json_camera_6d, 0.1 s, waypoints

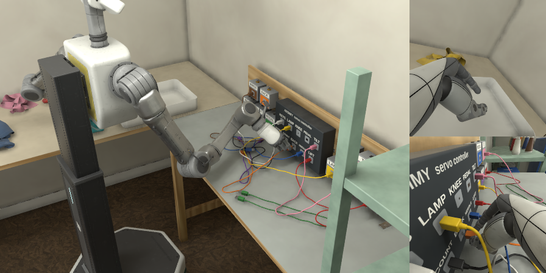R 350 45 1906, 60 53 60, 40 46 -80, 1, tips 17 38 134, 19 63 135, 7 49 67, -11 47 59. L -323 -283 2306, 84 26 47, 31 48 -82, 13, tips 15 -30 134, 16 -71 135, 7 -47 80, -11 -43 71. Base. Camera 1916, -4 -86 -52
{"right": {"position": [0.350, 0.045, 1.906], "rotation": [0.695, -0.716, -0.064, 0.397, 0.456, -0.797], "gripper": 0.001, "thumb": [0.017, 0.038, 0.134], "index": [0.019, 0.063, 0.135], "middle": [0.007, 0.049, 0.067], "ring": [-0.011, 0.047, 0.059]}, "left": {"position": [-0.323, -0.283, 2.306], "rotation": [0.444, -0.836, -0.323, 0.309, 0.481, -0.821], "gripper": 0.013, "thumb": [0.015, -0.030, 0.134], "index": [0.016, -0.071, 0.135], "middle": [0.007, -0.047, 0.080], "ring": [-0.011, -0.043, 0.071]}, "base": [0.000, 0.000, 0.000]}

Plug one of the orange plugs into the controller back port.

{"right": {"position": [0.355, 0.043, 1.908], "rotation": [0.696, -0.715, -0.062, 0.397, 0.455, -0.797], "gripper": 0.000, "thumb": [0.018, 0.056, 0.128], "index": [0.020, 0.046, 0.129], "middle": [0.007, 0.048, 0.068], "ring": [-0.011, 0.047, 0.060]}, "left": {"position": [-0.323, -0.283, 2.305], "rotation": [0.443, -0.836, -0.324, 0.309, 0.481, -0.821], "gripper": 0.013, "thumb": [0.016, -0.030, 0.134], "index": [0.017, -0.071, 0.135], "middle": [0.006, -0.047, 0.080], "ring": [-0.011, -0.043, 0.071]}, "base": [0.000, 0.000, 0.000]}
